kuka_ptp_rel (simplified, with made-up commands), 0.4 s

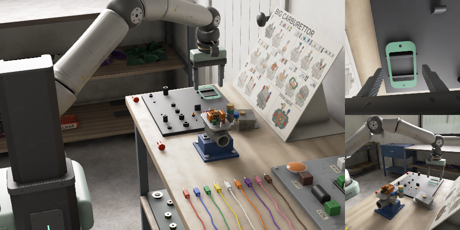R joints 61 51 3 62 -2 68 122, 382 -568 898, 0 1 -100, -1 100 1, 74. Torso joints 463. Camera -1285 -23 1649, 87 -22 -44, -26 -96 -3

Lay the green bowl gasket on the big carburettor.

PTP_REL {A1 -0.07, A2 0.28, A3 -0.05, A4 0.21, A5 0.02, A6 -0.48, A7 0.04}
